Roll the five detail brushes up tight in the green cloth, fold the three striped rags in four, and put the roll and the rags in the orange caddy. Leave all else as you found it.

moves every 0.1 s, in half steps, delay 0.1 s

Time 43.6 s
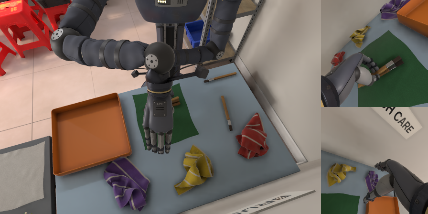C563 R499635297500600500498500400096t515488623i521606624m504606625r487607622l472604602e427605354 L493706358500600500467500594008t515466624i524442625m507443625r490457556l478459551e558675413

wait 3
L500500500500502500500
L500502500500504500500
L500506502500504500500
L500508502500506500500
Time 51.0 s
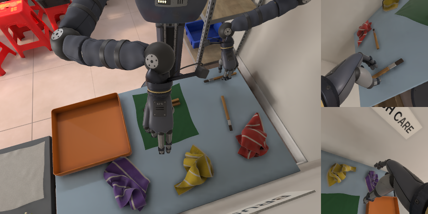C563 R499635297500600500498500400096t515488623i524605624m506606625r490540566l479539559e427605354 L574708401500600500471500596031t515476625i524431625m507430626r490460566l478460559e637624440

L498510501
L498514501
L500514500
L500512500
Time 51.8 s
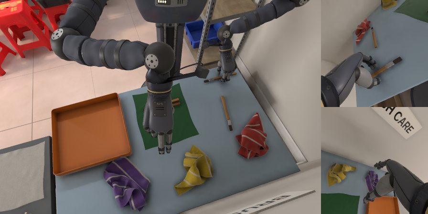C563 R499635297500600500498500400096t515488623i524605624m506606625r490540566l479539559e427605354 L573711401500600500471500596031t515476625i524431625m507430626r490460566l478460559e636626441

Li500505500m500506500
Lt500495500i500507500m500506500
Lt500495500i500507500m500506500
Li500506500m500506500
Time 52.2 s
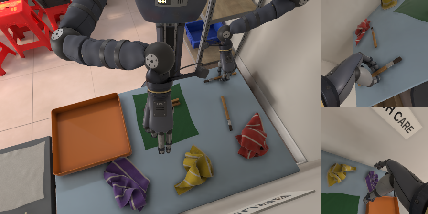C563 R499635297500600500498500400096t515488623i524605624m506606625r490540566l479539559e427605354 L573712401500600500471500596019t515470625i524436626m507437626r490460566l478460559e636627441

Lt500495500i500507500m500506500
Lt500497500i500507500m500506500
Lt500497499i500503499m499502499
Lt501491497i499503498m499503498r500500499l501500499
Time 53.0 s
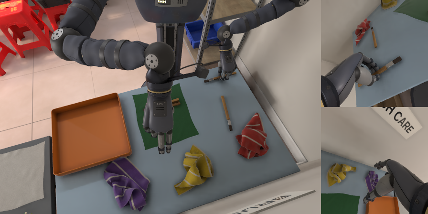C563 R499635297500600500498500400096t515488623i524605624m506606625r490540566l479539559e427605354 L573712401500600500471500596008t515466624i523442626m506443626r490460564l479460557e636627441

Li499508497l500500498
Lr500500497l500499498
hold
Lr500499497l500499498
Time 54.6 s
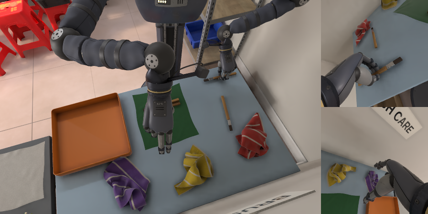C563 R499635297500600500498500400096t515488623i524605624m506606625r490540566l479539559e427605354 L573711401500600500471500596008t515466624i524443625m507443626r490458556l478458551e636627441

L488478489500502500500
L481478483
L472478471500502500500
L462480460500502500500
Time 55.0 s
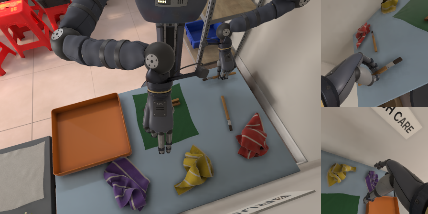C563 R499635297500600500498500400096t515488623i524605624m506606625r490540566l479539559e427605354 L570706398500600500472500596008t515466624i524443625m507443626r490458556l478458551e636627441

L450484449500504500500
L441488443500506500500e459574480
L438490439e451578470
L437492436500504500500
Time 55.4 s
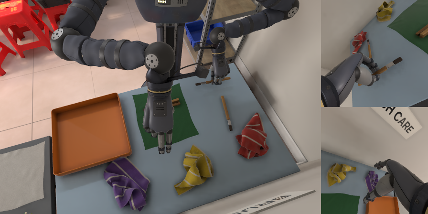C563 R499635297500600500498500400096t515488623i524605624m506606625r490540566l479539559e427605354 L558703387500600500475500597008t515466624i524443625m507443626r490458556l478458551e629640439

L432492439500506502500
L431492443
L427494450498502500500
L422496455498502500500e418560454
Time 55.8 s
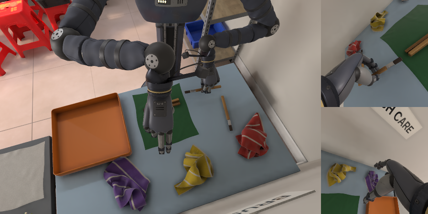C563 R499635297500600500498500400096t515488623i524605624m506606625r490540566l479539559e427605354 L544701374500600500477500597008t515466624i524443625m507443626r490458556l478458551e616656431

L419498461e417552452
L416498464
L415500468
L415500468
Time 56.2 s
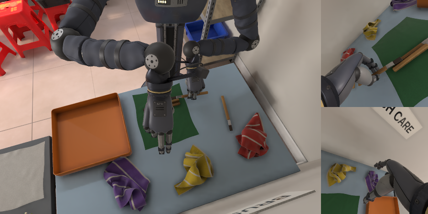C563 R499635297500600500498500400096t515488623i524605624m506606625r490540566l479539559e427605354 L526701366500600500478500598008t515466624i524443625m507443626r490458556l478458551e597668421

L415500468e413520459
L415500470e415514458
L420500471
L428502473
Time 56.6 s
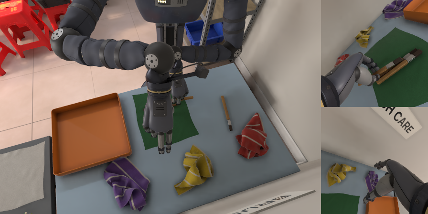C563 R499635297500600500498500400096t515488623i524605624m506606625r490540566l479539559e427605354 L507701359500600500478500598008t515466624i524443625m507443626r490458556l478458551e577673413

L441506478
L457510484t503486496m499508496r500499500
L474510490
L487512495
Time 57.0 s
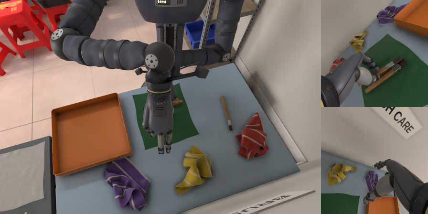C563 R499635297500600500498500400096t515488623i524605624m506606625r490540566l479539559e427605354 L495703355500600500478500598008t515466624i524443625m506443626r490458556l478458551e564674408

L494510499
L500508502
hold
hold
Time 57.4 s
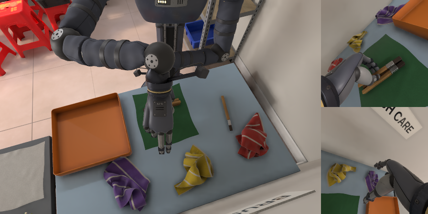C563 R499635297500600500498500400096t515488623i524605624m506606625r490540566l479539559e427605354 L494705354500600500478500598008t516466625i524443625m506443625r490457556l478458551e563674408

hold
L500502498
L500504500502498500500
L500504500502496500500
L500504500500496500500
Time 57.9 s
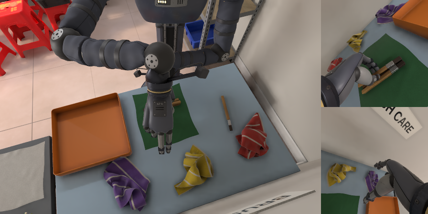C563 R499635297500600500498500400096t515488623i524605624m506606625r490540566l479539559e427605354 L494705354500600500477500597008t516466625i524443625m506443625r490457556l478458551e563674409

L502506500500494498500
L502506500
L500504500500498500500
Lt501489497i499506498m500505498
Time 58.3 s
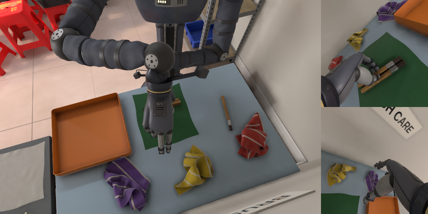C563 R499635297500600500498500400096t515488623i524605624m506606625r490540566l479539559e427605354 L495707354500600501474499597008t516466625i524443625m506443625r490457556l478458551e562674409

L500500500t500496499i499502499m500502499
Lt500501500i500499500m500499500
Lt500502500i500498500m500498500
Lt500503500i500497500m500497500
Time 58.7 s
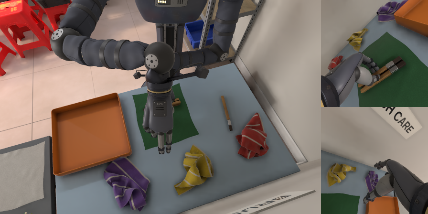C563 R499635297500600500498500400096t515488623i524605624m506606625r490540566l479539559e427605354 L495707354500600501474500597011t516468625i524442626m506442626r490457556l478458551e562674409

L500500500500498500500t500504500i500496500m500496500
Lt500511500i500489500m500489500r500501502l501502502
Lr500502506l500501502
Lt500509499r500501505l501502506
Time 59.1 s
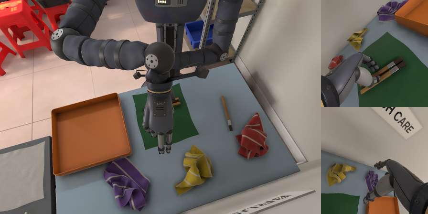C563 R499635297500600500498500400096t515488623i524605624m506606625r490540566l479539559e427605354 L495707354500600500473500596025t516474625i524434626m507435625r490458557l478459552e561674409

Lt499503499r500501503l500501504
Lt499498500r500500502
Lr500500502l500500502
Lr500500502
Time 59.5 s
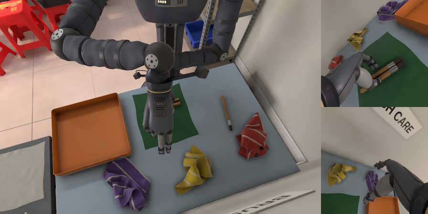C563 R499635297500600500498500400096t515488623i524605624m506606625r490540566l479539559e427605354 L495707354500600501473500596034t515479624i524430626m507430626r490459562l478461557e561674409

Lr500500502
Lt500499500r500500502l501500502
Lr500500502
hold
Lr500501501
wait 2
L500494500
L500490500
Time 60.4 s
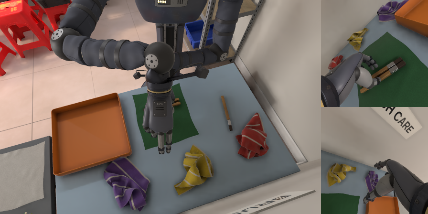C563 R499635297500600500498500400096t515488623i524605624m506606625r490540566l479539559e427605354 L495707354500600500473500596031t515476625i524430626m507430626r490460566l479461560e561674409

L502482500500502500500e504496491
L506476501500504500500e509496488
L515474499500508500500
L523476499500514500500
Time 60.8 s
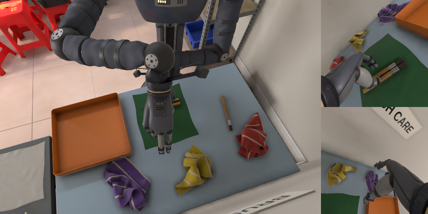C563 R499635297500600500498500400096t515488623i524605624m506606625r490540566l479539559e427605354 L495703354500600500475500597031t515476625i524430626m507430626r490460566l479461560e562674408

L533482497500520500500
L544488498500526500500
L552494498500532500500
L556498497500536500500
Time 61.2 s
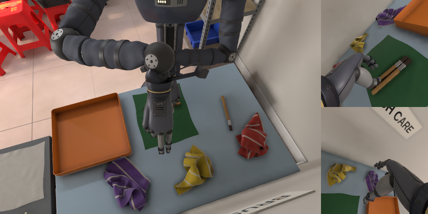C563 R499635297500600500498500400096t515488623i524605624m506606625r490540566l479539559e427605354 L502699354500600500489500599031t515476625i524430626m507430626r490460566l479461560e572673407

L559502495500538500500
L561502496500538500500e601460497
L561502496500538500500
L559502495500538502500
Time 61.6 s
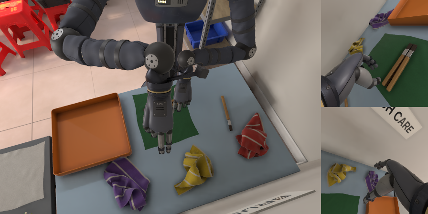C563 R499635297500600500498500400096t515488623i524605624m506606625r490540566l479539559e427605354 L515699353501600500517500599031t515476625i524430626m507430626r490460566l479461560e593667406

L559502495500538502500
L561500496500538500500
L558502497502538500500
L558504497502536500500
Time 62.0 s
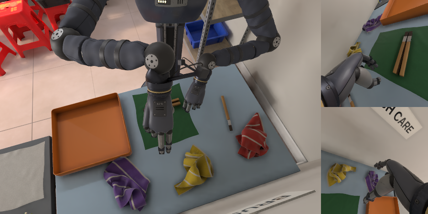C563 R499635297500600500498500400096t515488623i524605624m506606625r490540566l479539559e427605354 L528699352500600500545500589031t515476625i524430626m507430626r490460566l479461560e612654407

L559502495500536500500
L559502495500538500500
L561502496500538500500
L561502496500538502500
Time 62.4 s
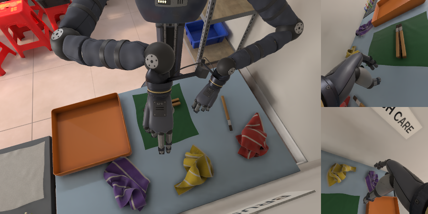C563 R499635297500600500498500400096t515488623i524605624m506606625r490540566l479539559e427605354 L540700351501600500568500573031t515476625i524430626m507430626r490460566l479461560e626639408

L559502495501538502500
L559502495502538500500
L558502497500538500500
L558502497500538500500
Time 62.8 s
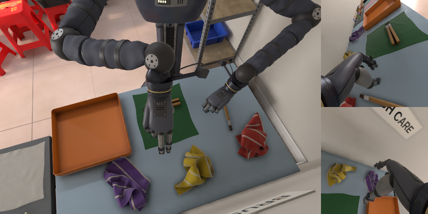C563 R499635297500600500498500400096t515488623i524605624m506606625r490540566l479539559e427605354 L553701350500600500586500551031t515476625i524430626m507430626r490460566l479461560e634626407

L558502497500538500500
L556502497500536500500
L548506497500532500500
L542510497500528500500
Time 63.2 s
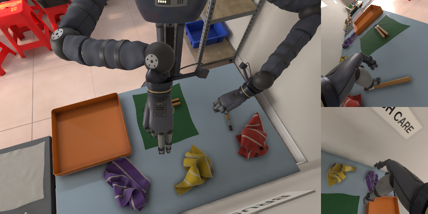C563 R499635297500600500498500400096t515488623i524605624m506606625r490540566l479539559e427605354 L566701349500600500596500526031t515476625i524430626m507430626r490460566l479461560e636620408

L529516499500522500500
L518520500500514500500
L510520500500508500500
L504518499
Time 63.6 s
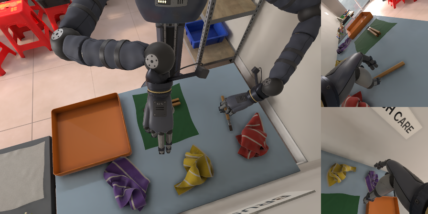C563 R499635297500600500498500400096t515488623i524605624m506606625r490540566l479539559e427605354 L573704348500600500599500510031t515476625i524430626m507430626r490460566l479461560e635622408

L500512500
L500508500
hold
hold
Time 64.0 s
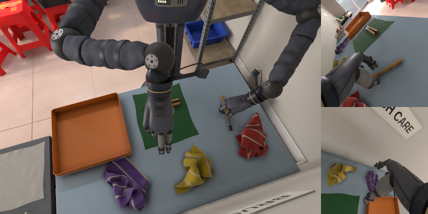C563 R499635297500600500498500400096t515488623i524605624m506606625r490540566l479539559e427605354 L574707348500600500600500509031t515476625i524430626m507430626r490460566l479461560e635623407

hold
L500502500
L500506500
L498512500
L498514500
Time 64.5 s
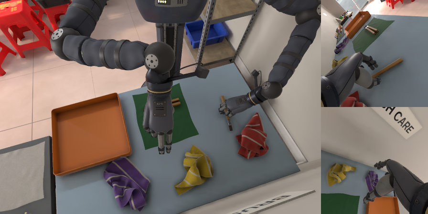C563 R499635297500600500498500400096t515488623i524605624m506606625r490540566l479539559e427605354 L574708348500600500600500509031t515476625i524430626m507430626r490460566l479461560e634624407

L498514501
L498514501
hold
L500502500
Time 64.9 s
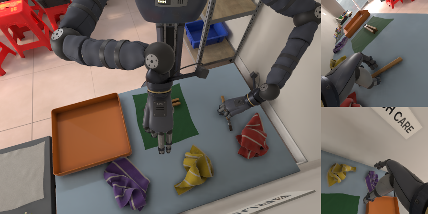C563 R499635297500600500498500400096t515488623i524605624m506606625r490540566l479539559e427605354 L573711348500600500600500509031t515476625i524430626m507430626r490460566l479461560e633626406

Lt500495500i499505500m500505500
L500500500i499506500
Lt500495500i500506500m500506500
Lt500495500i500506500m500506500
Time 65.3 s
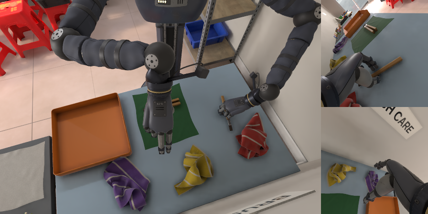C563 R499635297500600500498500400096t515488623i524605624m506606625r490540566l479539559e427605354 L573712348500600500600500509023t515472625i523434626m507434626r490460566l479461560e633626406

Lt500495500i500506500m500506500
L500500500i500506500m500506500
Lt500495500i500506500m500506500
Lt500495500i500506500m500506500
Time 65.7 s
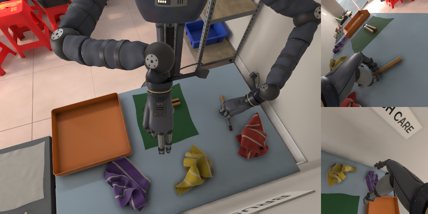C563 R499635297500600500498500400096t515488623i524605624m506606625r490540566l479539559e427605354 L573712348500600500600500509012t515468625i524441626m507441626r490460566l479461560e633626406

Lt500497499i500502499m500502499
Lt501492497i499503498m499503497r500500499l500500499
Lt501487495i499505497m499505496r500500497l500500497
Lt501486495i499506498
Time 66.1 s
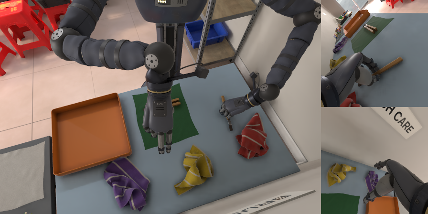C563 R499635297500600500498500400096t515488623i524605624m506606625r490540566l479539559e427605354 L573712348500600500600500509009t515467625i524443625m506443625r490460565l479461559e633626406

Lm500506498r500500497
Lr500500497l501499498
Ll501499498
Li498507498m499507497r500500497l501499498
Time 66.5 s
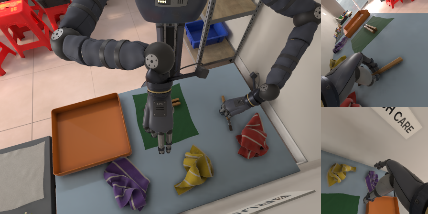C563 R499635297500600500498500400096t515488623i524605624m506606625r490540566l479539559e427605354 L573712348500600500600500509008t515466624i524442626m507442626r490460562l479460556e633626406

Lr500499497l500500498
hold
Li499507497r500499497l500500498
hold
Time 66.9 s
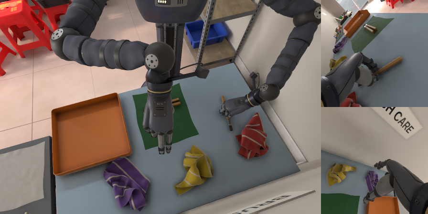C563 R499635297500600500498500400096t515488623i524605624m506606625r490540566l479539559e427605354 L573712348500600500600500509008t515466624i524443626m506442626r490459559l479460554e633626406

hold
Lr500499499l500499499
hold
hold
Lr499499499l500499499
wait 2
L500496500
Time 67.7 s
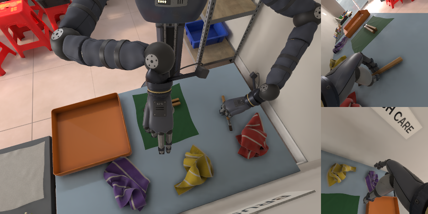C563 R499635297500600500498500400096t515488623i524605624m506606625r490540566l479539559e427605354 L573712348500600500600500509008t515466624i524443625m506443625r490458556l478458551e633626406

L500488500
L500478500
L498470501
L494466501502496500500
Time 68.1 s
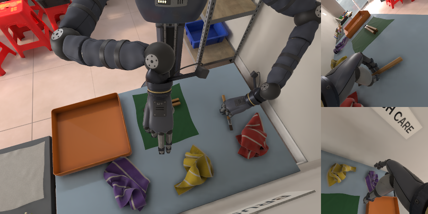C563 R499635297500600500498500400096t515488623i524605624m506606625r490540566l479539559e427605354 L573709348500600500600500509008t515466624i524443625m506443625r490458556l478458551e634625407

L487464501502492500500
L479468501500486500500e508480502
L470474503500480500500e508480502
L460484505500474500500
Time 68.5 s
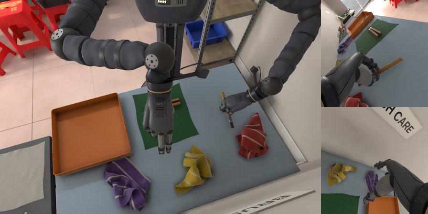C563 R499635297500600500498500400096t515488623i524605624m506606625r490540566l479539559e427605354 L571702348500600500599500515008t515466624i524443625m506443625r490458556l478458551e636621408

L452494505500468500500
L445498506500464500500
L443498505500464500500
L443498507500464500500
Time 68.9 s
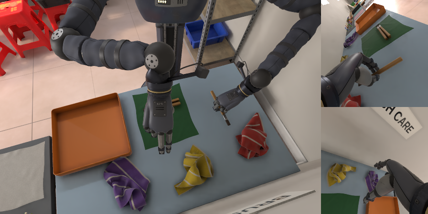C563 R499635297500600500498500400096t515488623i524605624m506606625r490540566l479539559e427605354 L561700349500600500593500537008t515466624i524443625m506443625r490458556l478458551e636620407

L443498507500462500500
L443498505500462500500
L443500505500462500500
L446500504500462500500
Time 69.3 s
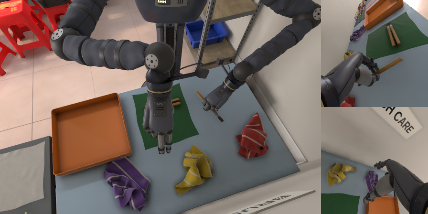C563 R499635297500600500498500400096t515488623i524605624m506606625r490540566l479539559e427605354 L548700351500600501580500560008t515466624i524443625m506443625r490458556l478458551e632628406

L446498504500462500500
L443498505500462500500
L443498505498462500500
L443498505498464500500
